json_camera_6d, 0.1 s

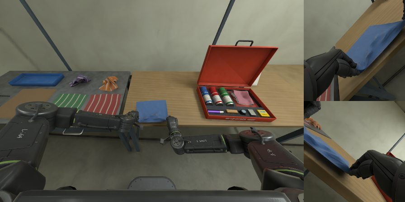R 105 129 678, -5 3 100, -6 -100 3, 0, tips 11 34 106, 17 44 106, 3 41 105, -10 38 102, -23 40 92. L -101 127 679, 2 56 83, -15 82 -55, 0, tips 11 -33 106, 17 -43 106, 4 -41 107, -10 -38 102, -24 -40 92. Base. Head 0 49. Camera 635, 0 -66 -75
{"right": {"position": [0.105, 0.129, 0.678], "rotation": [-0.997, 0.059, -0.052, -0.061, -0.998, 0.029], "gripper": 0.000, "thumb": [0.011, 0.034, 0.106], "index": [0.017, 0.044, 0.106], "middle": [0.003, 0.041, 0.105], "ring": [-0.010, 0.038, 0.102], "little": [-0.023, 0.040, 0.092]}, "left": {"position": [-0.101, 0.127, 0.679], "rotation": [0.989, 0.109, -0.098, -0.145, 0.821, -0.552], "gripper": 0.000, "thumb": [0.011, -0.033, 0.106], "index": [0.017, -0.043, 0.106], "middle": [0.004, -0.041, 0.107], "ring": [-0.010, -0.038, 0.102], "little": [-0.024, -0.040, 0.092]}, "base": [0.000, 0.000, 0.000], "head": [0.002, 0.851]}

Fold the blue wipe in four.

{"right": {"position": [0.105, 0.147, 0.671], "rotation": [-0.997, 0.060, -0.050, -0.060, -0.998, 0.004], "gripper": 0.001, "thumb": [0.013, 0.049, 0.101], "index": [0.017, 0.035, 0.103], "middle": [0.004, 0.038, 0.104], "ring": [-0.010, 0.038, 0.102], "little": [-0.024, 0.040, 0.092]}, "left": {"position": [-0.101, 0.146, 0.672], "rotation": [0.989, 0.114, -0.092, -0.146, 0.816, -0.559], "gripper": 0.000, "thumb": [0.014, -0.050, 0.100], "index": [0.017, -0.034, 0.102], "middle": [0.004, -0.035, 0.104], "ring": [-0.010, -0.038, 0.102], "little": [-0.024, -0.040, 0.092]}, "base": [0.000, 0.000, 0.000], "head": [0.004, 0.850]}
